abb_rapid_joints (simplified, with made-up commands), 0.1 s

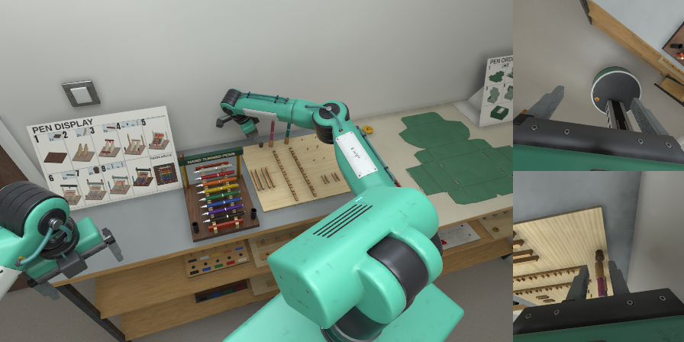R joints 94 28 -114 50 87 -94 -47, 745 -405 70, -17 -42 -89, 93 -37 -1, 32. L joints 121 62 -91 122 -63 105 -116, 426 282 330, 0 0 -100, 0 -100 0, 110. Torso joints 591. Camera 45 200 915, 50 -44 -75, -63 -78 4
T_ROB_R: MoveAbsJ [93.8,27.8,-113.9,50.3,87.4,-93.8,-46.5], v10, fine, tool0;
T_ROB_R: g_MoveTo 32.3;
T_ROB_L: MoveAbsJ [121.3,61.7,-90.5,121.9,-62.7,104.6,-116.4], v10, fine, tool0;
T_ROB_L: g_MoveTo 110.0;
Set_torso [590.5];

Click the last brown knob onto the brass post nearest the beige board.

T_ROB_R: MoveAbsJ [92.1,27.3,-114.2,48.6,86.3,-92.9,-47.1], v150, fine, tool0;
